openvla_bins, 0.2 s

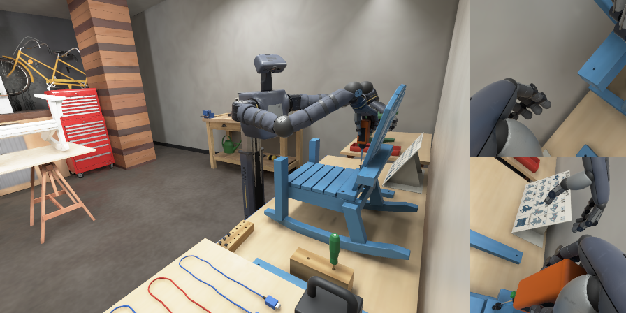R 592 -115 1064, 15 95 26, 81 -27 52, 37, tips 15 21 124, 21 71 126, 4 74 125, -13 65 121, -27 68 109. L 741 -147 1169, 7 95 30, -53 -22 82, 73, tips 15 -3 124, 21 -91 126, 4 -91 125, -13 -91 121, -28 -93 108. Base. Camera 664, -7 -95 -30

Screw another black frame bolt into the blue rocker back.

128 128 127 128 128 128 59 128 128 128 128 128 128 128 128 128 128 128 128 128 128 128 128 128 128 128 128 128 195 128 128 128 128 128 128 128 128 128 128 128 128 128 128 128 128 128 128
